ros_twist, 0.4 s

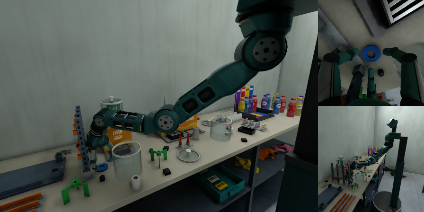R 490 437 37, 0 0 -100, -87 -50 0, 67, tips 0 -42 153, 36 21 152, -36 21 152. Base. Camera -185 466 452, 86 -45 -24, -47 -88 -4

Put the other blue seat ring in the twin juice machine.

twist: {linear: {x: 0.000, y: -0.002, z: -0.050}, angular: {x: 0.00, y: 0.00, z: 0.02}}
gripper: {position: 0.068}
thumb: {thumb_x: 0.000, thumb_y: 0.000, thumb_z: 0.000}
index: {index_x: 0.000, index_y: 0.000, index_z: 0.000}
middle: {middle_x: 0.000, middle_y: 0.000, middle_z: 0.000}
cmd_vel: {linear: {x: 0.000, y: 0.000}, angular: {z: 0.000}}
